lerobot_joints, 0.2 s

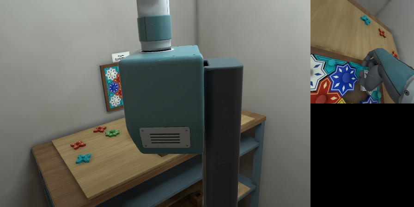R joints -41 32 56 99 80 -75 -63, 216 -523 36, -2 -3 -100, 92 38 -3, 4, tips 17 33 106, 19 60 107, 6 45 63, -11 43 56, -22 42 51. Torso joints 828. Base. Camera -27 538 580, 15 -93 -33, -99 -13 -8
{"j1.pos": -41.0, "j2.pos": 32.1, "j3.pos": 55.6, "j4.pos": 99.1, "j5.pos": 80.4, "j6.pos": -75.3, "j7.pos": -63.3, "grip.pos": 4, "thumb_x.pos": 17.4, "thumb_y.pos": 33.3, "thumb_z.pos": 106.3, "index_x.pos": 18.9, "index_y.pos": 59.6, "index_z.pos": 107.3, "middle_x.pos": 6.5, "middle_y.pos": 44.6, "middle_z.pos": 62.8, "ring_x.pos": -10.5, "ring_y.pos": 43.1, "ring_z.pos": 56.2, "little_x.pos": -21.6, "little_y.pos": 41.6, "little_z.pos": 51.2, "t1.pos": 827.8, "forward.pos": 0.0, "left.pos": 0.0, "turn_left.pos": 0.0}

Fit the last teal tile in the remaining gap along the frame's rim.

{"j1.pos": -40.5, "j2.pos": 32.0, "j3.pos": 54.7, "j4.pos": 98.4, "j5.pos": 80.0, "j6.pos": -74.7, "j7.pos": -63.8, "grip.pos": 0, "thumb_x.pos": 18.4, "thumb_y.pos": 40.9, "thumb_z.pos": 102.5, "index_x.pos": 19.9, "index_y.pos": 52.6, "index_z.pos": 104.3, "middle_x.pos": 6.4, "middle_y.pos": 44.6, "middle_z.pos": 63.4, "ring_x.pos": -10.8, "ring_y.pos": 43.4, "ring_z.pos": 55.8, "little_x.pos": -21.4, "little_y.pos": 41.3, "little_z.pos": 51.6, "t1.pos": 828.0, "forward.pos": -0.2, "left.pos": 0.0, "turn_left.pos": 0.0}
